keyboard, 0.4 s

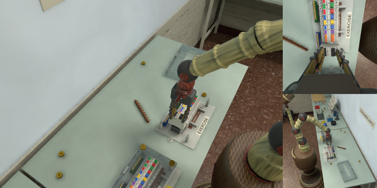R 172 847 632, -1 100 0, 85 1 -52, 43. Base. Camera 975, 0 74 67, 100 0 0

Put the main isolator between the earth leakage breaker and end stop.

> d5 f7 w7 x10
